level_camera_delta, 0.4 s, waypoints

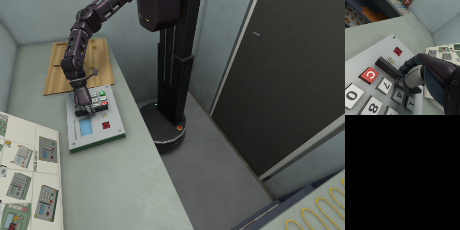R -328 594 504, 1 100 -1, 41 -1 -91, 6, tips 13 29 104, 20 47 105, 6 47 105, -8 34 49, -18 33 44. Base. Camera 1501, 5 77 64, 100 -7 0

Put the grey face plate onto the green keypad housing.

R500486500500500500521t500489500i501512500m500513500r500500503l500500502 B500500500
